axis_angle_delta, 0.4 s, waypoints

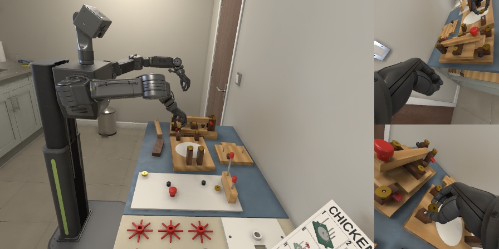R 507 81 972, 0 0 -100, 100 7 0, 18, tips 13 22 104, 20 53 105, 5 53 105, -8 35 47, -18 35 42. L 542 500 1070, 0 -1 -100, -76 65 0, 0, tips 7 -37 102, 17 -39 104, 2 -44 106, -11 -42 102, -23 -44 92. Base. Camera 442 -1014 1469, 9 91 -41, 99 -6 10

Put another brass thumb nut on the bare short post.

right position: -0.1 0.0 -1.5; rotation: 0.86 -0.40 -0.33 0.2; gripper: 0.3; thumb: 0.0 1.4 -0.3; index: -0.1 -0.5 -0.1; middle: 0.0 -0.7 -0.3; ring: 0.0 -0.1 0.1; little: 0.0 0.0 0.0
left position: 0.0 0.0 0.0; thumb: 0.0 0.2 0.0; index: 0.0 -0.1 0.1; middle: 0.1 0.3 -0.2; ring: 0.0 0.0 0.0; little: 0.0 0.0 0.0
base: 0.0 0.0 0.0
